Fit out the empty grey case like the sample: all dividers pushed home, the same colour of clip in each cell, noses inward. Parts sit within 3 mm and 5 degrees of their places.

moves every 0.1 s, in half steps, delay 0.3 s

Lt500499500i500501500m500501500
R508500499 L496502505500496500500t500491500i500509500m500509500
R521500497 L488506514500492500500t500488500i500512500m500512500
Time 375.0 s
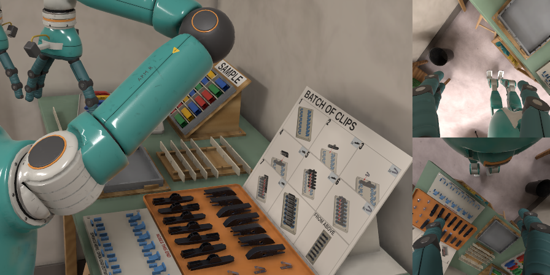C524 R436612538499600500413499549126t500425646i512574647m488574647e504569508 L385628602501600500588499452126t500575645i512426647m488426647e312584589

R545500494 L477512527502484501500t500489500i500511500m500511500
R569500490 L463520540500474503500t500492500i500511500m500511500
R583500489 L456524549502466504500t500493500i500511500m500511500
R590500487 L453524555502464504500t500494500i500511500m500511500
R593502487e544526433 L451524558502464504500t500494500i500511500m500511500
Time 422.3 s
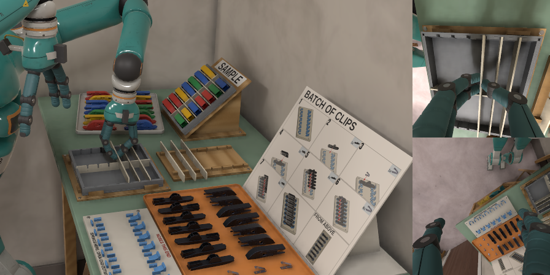C524 R433612522500600501522499597126t500425646i512574647m488574647e386585472 L453679625489599498594511533000t500507644i512493646m488493646e455596697

L500510500
L500508500
hold
hold
L500500500
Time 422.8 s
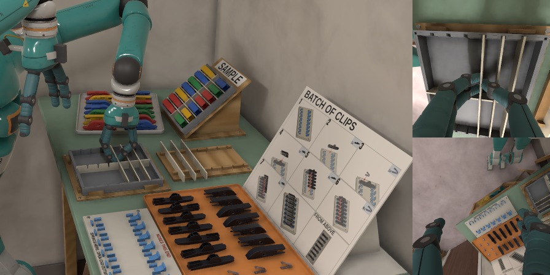C524 R433612521500600501522499597126t500425646i512574647m488574647e386585472 L453682625490599496594511533000t500507644i512493646m488493646e455597697

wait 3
Lt500484492i500515493m500514494
Lt500497499i500503499m500502499
Lt500501500i500499500m500499500
Lt500502500i500498500m500498500
Lt500502500i500497500m500497500
hold
hold
Lt500501499
L500498500t500502499
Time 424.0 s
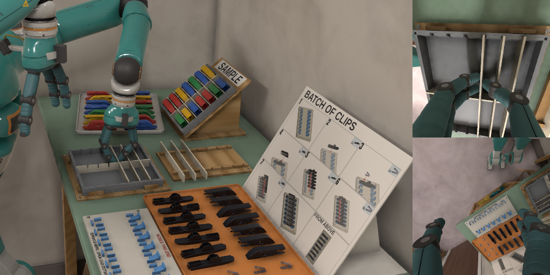C524 R433612521500600501522499597126t500425646i512574647m488574647e386585472 L453682625490599496594511533003t500510645i512490647m488490646e455597697

L500492500
L502484501
L507472504t500501501i500499500
L522468508m500499500
L547474516t500501501i500499500
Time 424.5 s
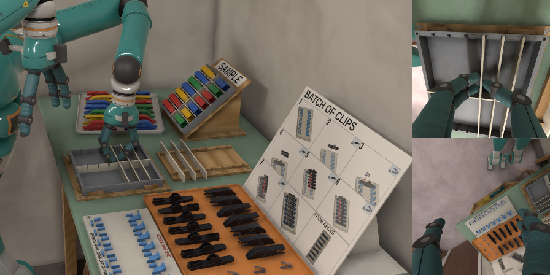C524 R433612521500600501522499597126t500425646i512574647m488574647e386585472 L453681625490599496594511533005t500512644i512489647m488489646e454597698

L571484524t500501501i500499500
L590492530m500499500
L599496532
L601496533501500498500e504502495
L598498533e509500487
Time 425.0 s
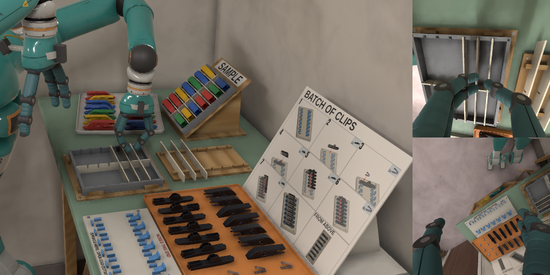C524 R433612522500600501522499597126t500425646i512574647m488574647e386585472 L465674629490599496594511533008t500513645i512488647m488488646e452595701

L598498533
L589500531
L567510523
L544516514
L520516507
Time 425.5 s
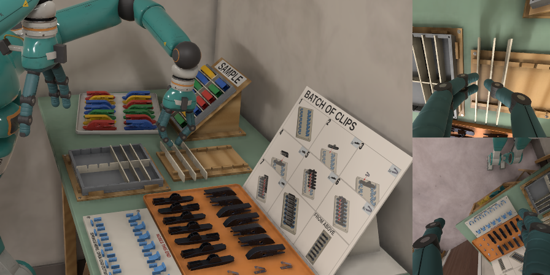C524 R433612521500600501522499597126t500425646i512574647m488574647e386586472 L492673639490599496594511533009t500513646i512488647m488488646e453597699

L506510502
L502504501501500498500
L500502500
hold
hold
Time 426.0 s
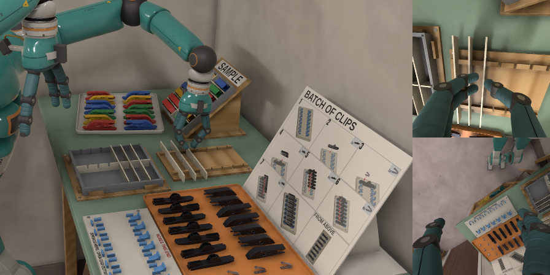C524 R433612522500600501522499597126t500425646i512574647m488574647e386585472 L500677642490599496594511533009t500513646i512488647m488488646e456600696

L500506500
L502514501500500497500
L502520501
L502520501
L500516500
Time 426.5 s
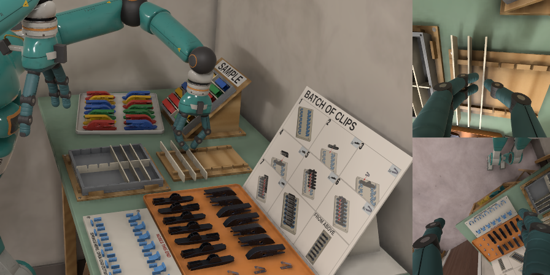C524 R433612522500600501522499597126t500425646i512574647m488574647e386585472 L501678642491600497594510533009t500513646i512488647m488488646e456600696

L500510500
L500506500
hold
hold
hold
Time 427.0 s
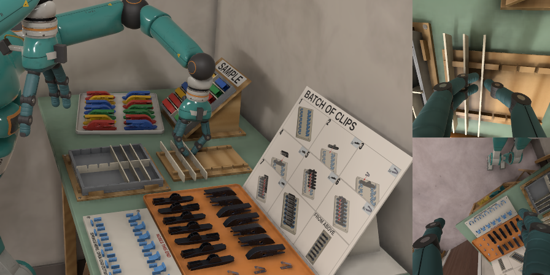C524 R433612521500600501522499597126t500425646i512574647m488574647e386585472 L501682642491600497594509533009t500513646i512488647m488488646e457602696

Lt500495500i500505500m500505500
hold
Lt500495500i500505500
Lt500495500i500505500m500505500
L500496500t500494497i500505498m500504498
L500490500t500484491i500513493m500512494
L500478500t500474483i500521488m500520489
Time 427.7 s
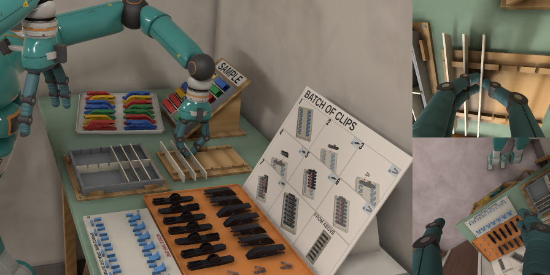C524 R433612521500600501522499597126t500425646i512574647m488574647e386585472 L501682642491600497594509533001t500510646i512491647m488491647e457602696

L497466500t500472482i500522487m500521488
L484464494i500522488m500522488
L464472487
L443480480502502501500
L421490472
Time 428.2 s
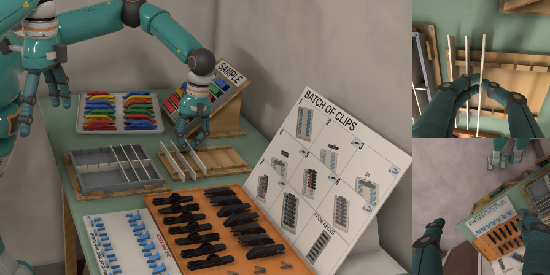C524 R433612522500600501522499597126t500425646i512574647m488574647e386585472 L501677642492600497594509533000t500507644i512493646m488493646e456600697

L409494468503500500500e488478508
L405496466
L404498468503500503500
L404500468
L405498466503500503500
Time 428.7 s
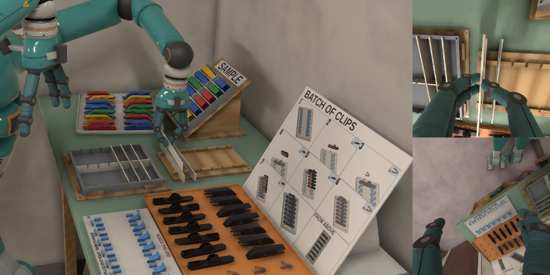C524 R433612522500600501522499597126t500425646i512574647m488574647e386585472 L483673636492600498594509532000t500507644i512493646m488493646e453596700

L405496466
L415500470502500501500
L433508477502500501500e513492472
L458512485
L480512493
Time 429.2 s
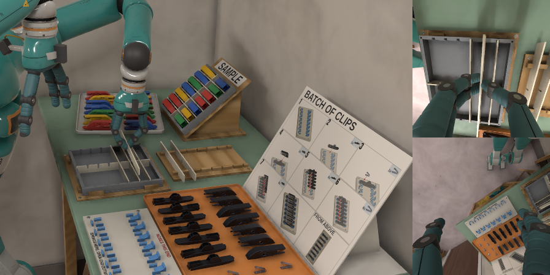C524 R433612521500600501522499597126t500425646i512574647m488574647e386585472 L457672626491600501594508533000t500507644i512493646m488493646e453593698

L491510498
hold
L500502500
hold
hold
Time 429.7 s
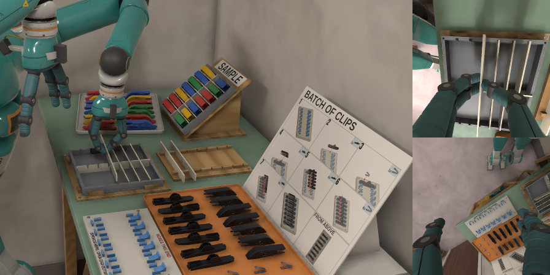C524 R433612521500600501522499597126t500425646i512574647m488574647e386585472 L447675623490600502594509533000t500507644i512493646m488493646e456593693

L503502500499498502500
L504506501496496505500
L503508500
L502510501
L501508498499500502500
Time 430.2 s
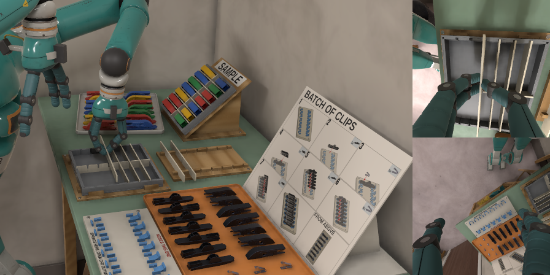C524 R433612521500600501522499597126t500425646i512574647m488574647e386585472 L447675623489599501594510533000t500507644i512493646m488493646e456593693

L500506497
L500506497
L501506498498500499500
L501506498
L500508500496500499500
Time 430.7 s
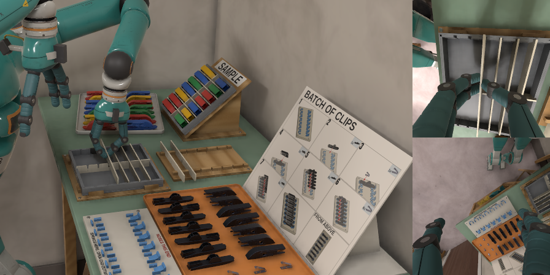C524 R433612521500600501522499597126t500425646i512574647m488574647e386585472 L447677623488599499593512534000t500507644i512493646m488493646e456595694

L500510500
L500510500497500497500
L499510502
L500510500497500500500
L500512500497500500500
